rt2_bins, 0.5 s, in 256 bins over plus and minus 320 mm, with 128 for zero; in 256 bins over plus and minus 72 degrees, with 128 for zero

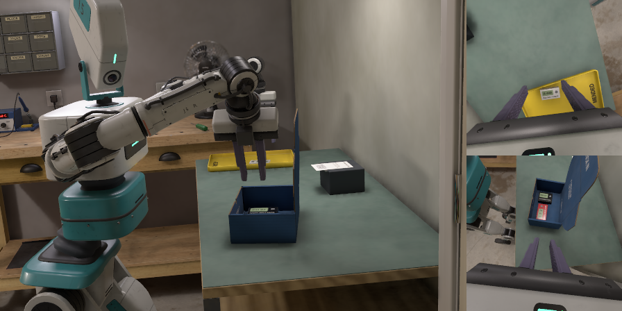R 489 -288 211, 1 50 -86, 100 -1 0, 29. L 430 525 117, 0 -1 -100, -100 7 0, 89. Base. Camera 625 -1552 548, -14 96 -23, 99 12 -7

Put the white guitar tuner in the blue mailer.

0 128 128 128 128 128 128 197 126 155 127 128 128 127 77 128 128 128
